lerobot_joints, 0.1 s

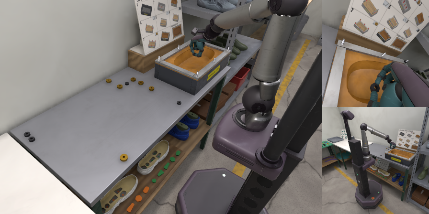R joints -19 6 -51 115 13 25 -11, 451 -208 988, 0 0 -100, 86 -50 0, 8, tips 18 30 106, 18 62 108, 7 45 64, -10 41 58, -21 41 52. Torso joints 601. Base. Camera 0 777 1509, 42 -65 -64, -81 -59 7
{"j1.pos": -18.6, "j2.pos": 5.7, "j3.pos": -51.3, "j4.pos": 115.3, "j5.pos": 12.6, "j6.pos": 24.6, "j7.pos": -10.7, "grip.pos": 8, "thumb_x.pos": 17.6, "thumb_y.pos": 30.5, "thumb_z.pos": 106.3, "index_x.pos": 17.9, "index_y.pos": 62.2, "index_z.pos": 108.3, "middle_x.pos": 6.6, "middle_y.pos": 44.9, "middle_z.pos": 64.4, "ring_x.pos": -9.8, "ring_y.pos": 41.4, "ring_z.pos": 57.9, "little_x.pos": -21.4, "little_y.pos": 41.1, "little_z.pos": 52.2, "t1.pos": 600.6, "forward.pos": 0.0, "left.pos": 0.0, "turn_left.pos": 0.0}

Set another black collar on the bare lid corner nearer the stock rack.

{"j1.pos": -0.7, "j2.pos": 10.8, "j3.pos": -45.8, "j4.pos": 110.8, "j5.pos": 32.8, "j6.pos": 28.4, "j7.pos": -36.7, "grip.pos": 0, "thumb_x.pos": 17.6, "thumb_y.pos": 32.1, "thumb_z.pos": 105.0, "index_x.pos": 18.0, "index_y.pos": 58.0, "index_z.pos": 106.7, "middle_x.pos": 6.6, "middle_y.pos": 45.0, "middle_z.pos": 64.3, "ring_x.pos": -10.0, "ring_y.pos": 41.2, "ring_z.pos": 58.1, "little_x.pos": -21.0, "little_y.pos": 40.7, "little_z.pos": 52.7, "t1.pos": 600.7, "forward.pos": 0.0, "left.pos": -0.1, "turn_left.pos": 0.0}
